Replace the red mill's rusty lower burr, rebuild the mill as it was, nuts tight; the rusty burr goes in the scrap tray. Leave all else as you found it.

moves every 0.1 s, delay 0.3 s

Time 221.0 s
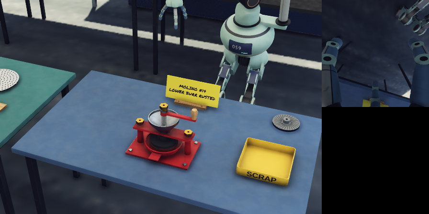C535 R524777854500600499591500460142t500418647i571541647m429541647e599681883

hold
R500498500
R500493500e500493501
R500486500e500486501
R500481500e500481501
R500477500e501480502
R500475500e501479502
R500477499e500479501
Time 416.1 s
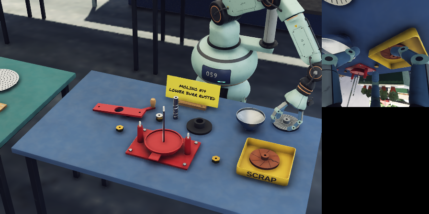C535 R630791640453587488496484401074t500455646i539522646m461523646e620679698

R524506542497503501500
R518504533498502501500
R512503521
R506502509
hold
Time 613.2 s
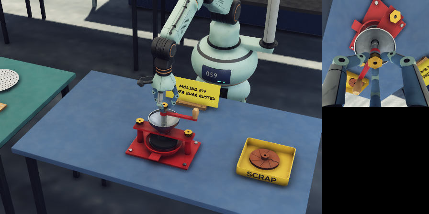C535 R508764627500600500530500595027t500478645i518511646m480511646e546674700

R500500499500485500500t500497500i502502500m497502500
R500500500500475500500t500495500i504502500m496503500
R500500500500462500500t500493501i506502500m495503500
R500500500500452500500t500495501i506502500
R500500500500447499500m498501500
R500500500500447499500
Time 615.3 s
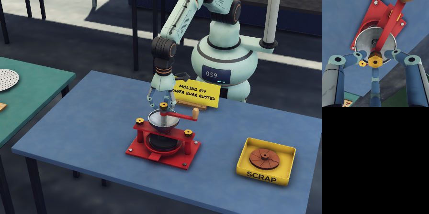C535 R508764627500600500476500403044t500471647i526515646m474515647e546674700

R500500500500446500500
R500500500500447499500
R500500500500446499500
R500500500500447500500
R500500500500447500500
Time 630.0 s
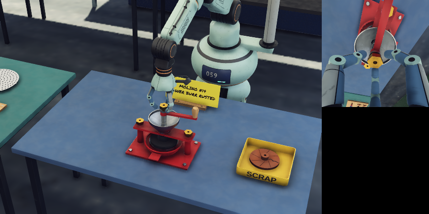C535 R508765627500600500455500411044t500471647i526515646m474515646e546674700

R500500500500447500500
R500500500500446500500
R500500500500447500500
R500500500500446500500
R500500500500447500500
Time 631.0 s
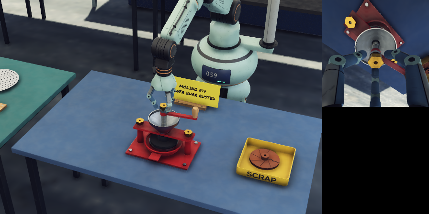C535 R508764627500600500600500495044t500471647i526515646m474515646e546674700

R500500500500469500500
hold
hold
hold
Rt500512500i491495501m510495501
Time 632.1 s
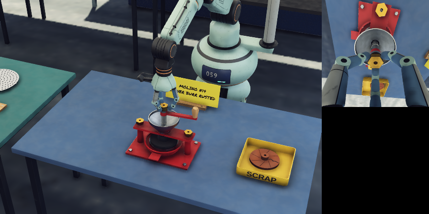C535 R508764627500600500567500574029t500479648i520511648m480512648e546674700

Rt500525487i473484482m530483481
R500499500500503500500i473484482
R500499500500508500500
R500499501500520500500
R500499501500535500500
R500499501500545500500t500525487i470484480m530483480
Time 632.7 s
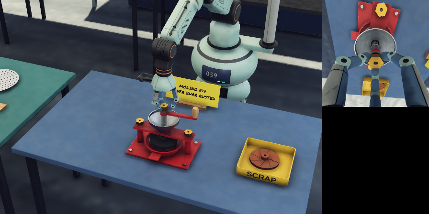C535 R508765627500600500569500573026t500480647i518510647m481511647e546675700

R500499501500549501500t500528484i467482476m533481476
R500499500500547501500t500524487i472485481m528483481
R500499500500547500500t500526485i469482478m532481478
R500499500500549500500t500523488i472484482m528483482
R500499500500548500500
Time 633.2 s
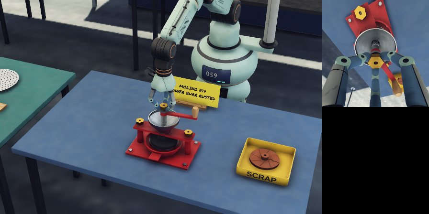C535 R508765627500600500599500516026t500480647i519510647m481511647e546674700

R500499500500548501500i471485481
R500499500500548501500
R500499500500549500500t500525486i469484479m529482480
R500499500499549500500t500524488i471485481m527483482
R500499500500545501500
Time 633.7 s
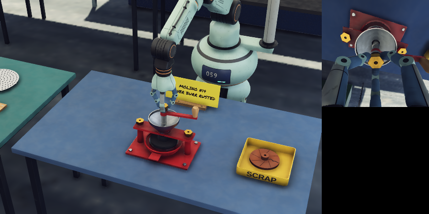C535 R508765627500600500574500433026t500480647i519510647m482511647e546675700

R500499500500537501500t500526485i468483477m530481478
R500499499500532500500t500526486i469484479m529482480
R500499499500531500500t500525486
R500499499500531500500t500528484i466483476m532480477
R500499499500531500500t500531481i463481472m535479473
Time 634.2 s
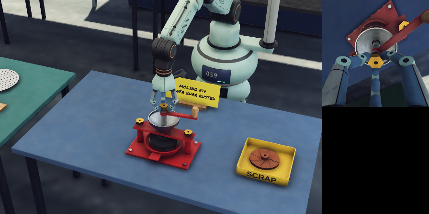C535 R508765627500600500500500400026t500480647i519510647m482511647e546674700

R500499499499524501500t500532480i462480470m536478471
R500499499499512501500
R500499499500503500500
hold
hold
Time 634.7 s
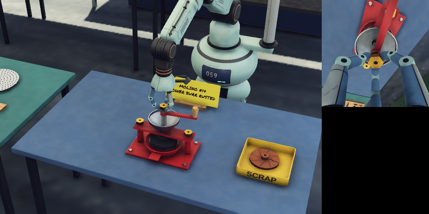C535 R508765627500600500448500414025t500480647i519509647m482511647e546674700

R500499499500498500500t500517492i478490488m519487489
R500499499500495500500t500501500i499500500m501500500
R500499499500492500500t500498500i502501500m498501500
R500499499500490500500t500496500i503502500m497502500
R500500499500493500500t500492499i507504499m493505499
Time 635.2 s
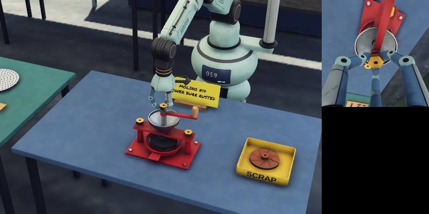C535 R508765627500600500447500415026t500480647i520509647m483511647e546675700

Rt500491499i506505499m493505499
Rt500494500i504504500m495503500
Rt500498500i501502500
Rt500506500i495498500m505496500
Rt500513500i489495500m510493500
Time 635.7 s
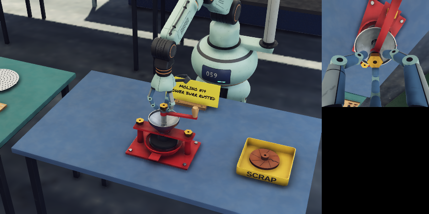C535 R508764627500600500457500410041t500471647i526513646m476515646e546675700

R500500501t500512500m511493500
Rt500503500i498499500m502499500
R500500500t500508496i490494495m511494494
Rt500519489i476485484m525485483
Rt500529481i465479472m536479471
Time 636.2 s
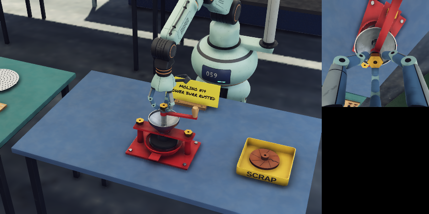C535 R508765627500600500457500410030t500478647i520512647m480511647e546675700

Rt500526484i468481476m532481475
R500499500500501500500t500520490i475485484m525486484
R500498499500506500500t500518491i476485485
R500498499500512500500
R500499500499521501500t500521489i474485483m526486483
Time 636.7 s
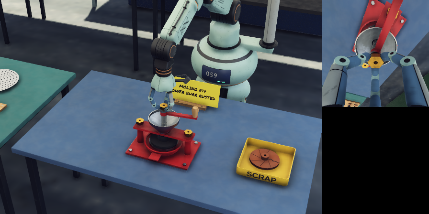C535 R508765627500600500457500410025t500480645i518511645m482509645e546675700

R501499500499529501500t500524486i469484479m528483479
R501499499500532500500t500527484i464485475m529480477
R501499498500531500500t500528483i461486472m527477476
R502498497500520500500i458489473m523476478
Ri458492473m522473478
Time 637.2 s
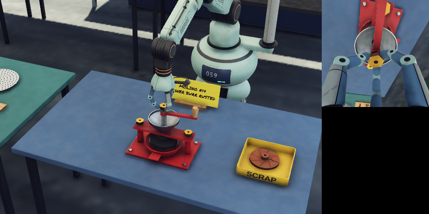C535 R508765627500600500432500426026t500479646i523507646m487513645e546674700

Ri461494476m525471476
R499498500499501500500i462495476m525470475
Ri462496476m525469475
hold
Rt501521488i468495481m523475480
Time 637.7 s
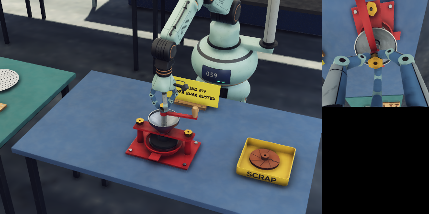C535 R509765627500600501414501448025t500480645i520503644m487516645e546675700

Rt500507497i489498496m508491496
R499497500t500499500i501500500m499500500
Rt500497500i502502500m497502500
Rt500496500i503503500m496502500
R500496500t500483500i515513500m482506500
R500493500t500469500i526523500m472511501
R500486500t500463500i531526501m464515501
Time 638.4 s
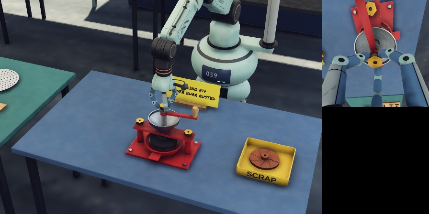C535 R508764627500600500414500449030t500477646i523503645m485517645e546674700

R500478501t500462501i532524501m463517501
R502467504t500471501i524516501m472513501
R505459510i518511499m480510499
R511462521t500492499i509506499
R517470532t500495499
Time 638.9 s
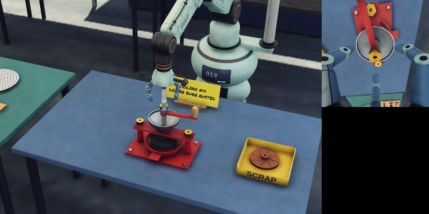C535 R508758627500600500414500449106t500438647i553529647m449531647e546672701

R521477540t500497499m498501500
R523484544501500500500t500499500
R523490545
R523494545
R523497543
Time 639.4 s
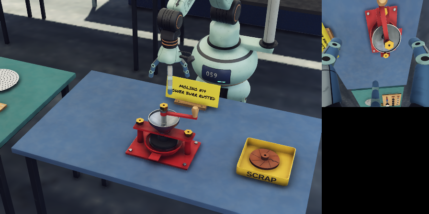C535 R515740640500600499414500449142t500417646i571541646m429541647e554655715

R521498540
R516500531
R510500519
R505501509
hold
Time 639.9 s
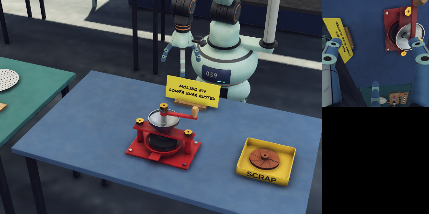C535 R527737664500600499414499449142t500418647i571541646m429541647e564641735

hold
hold
hold
hold
hold
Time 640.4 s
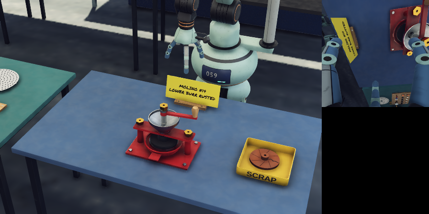C535 R530737669500600500414500449142t500418647i571541646m429541647e567639739

hold
hold
hold
hold
hold
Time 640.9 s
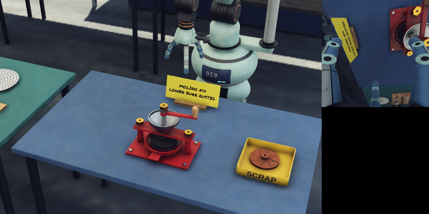C535 R530737669500600500414500449142t500418647i571541646m429541647e567639739

hold
hold
hold
hold
hold
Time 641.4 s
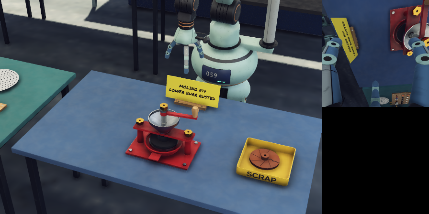C535 R530737669500600500414500449142t500418647i571541646m429541647e567639739

done
